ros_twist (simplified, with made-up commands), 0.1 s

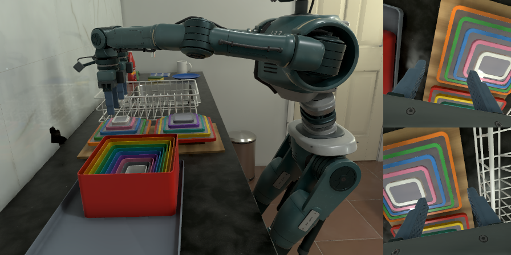R 621 -126 154, 0 -1 -100, 2 -100 1, 60. L 618 61 154, -1 0 -100, 2 -100 0, 64. Base. Camera 393 1017 415, -2 -94 -33, -100 3 -3

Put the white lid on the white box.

right_twist: {linear: {x: 0.000, y: -0.001, z: -0.150}, angular: {x: 0.00, y: 0.00, z: 0.00}}
right_gripper: {position: 0.080}
left_twist: {linear: {x: 0.007, y: -0.003, z: -0.151}, angular: {x: 0.00, y: 0.00, z: 0.00}}
left_gripper: {position: 0.087}
cmd_vel: {linear: {x: 0.000, y: 0.000}, angular: {z: 0.00}}
